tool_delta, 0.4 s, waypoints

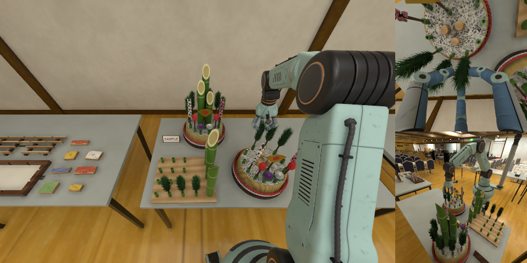R 325 530 525, 14 99 -2, -72 12 69, 33, tips 0 -24 146, 21 13 146, -22 13 146. Base. Camera 817, 0 73 68, 100 0 0

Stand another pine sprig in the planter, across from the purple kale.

R500500500500500500505t500497500i502502500m497502500
